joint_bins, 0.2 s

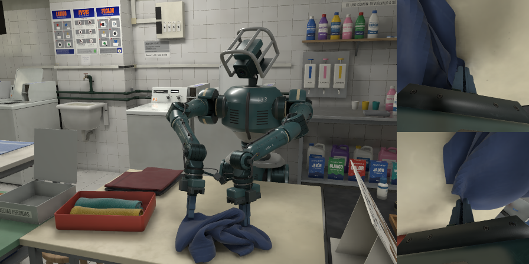R joints 94 8 -120 49 100 -57 -86, 665 -99 871, 31 0 -95, 75 62 24, 4. L joints 88 1 -112 39 98 -73 -90, 630 82 850, 11 9 -99, -79 61 -3, 3. Torso joints 373. Base. Camera 1692 272 1397, -93 -31 -22, -31 95 -2

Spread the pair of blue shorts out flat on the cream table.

141 136 128 145 132 121 143 5 144 143 118 159 138 133 150 0 125 128 128 128
